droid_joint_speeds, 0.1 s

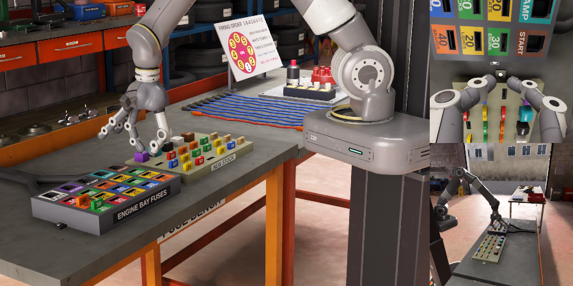R joints 35 30 -23 109 5 46 -12, 370 -428 71, 3 -5 -100, 38 -92 6, 15, tips 0 -20 176, 30 125 157, 0 19 178, -30 124 157. Torso joints 773. Base. Camera 1146 989 563, -55 -78 -29, -82 58 -2

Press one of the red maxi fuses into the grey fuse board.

[0.46, -0.01, 0.00, 0.03, 0.05, -0.01, -0.49, 0.90, 0.000, 0.000, 0.000, 0.000, 0.000, 0.000, 0.000, 0.000, 0.000, 0.000, 0.000, 0.000, 0.000, 0.000, 0.000, 0.00]
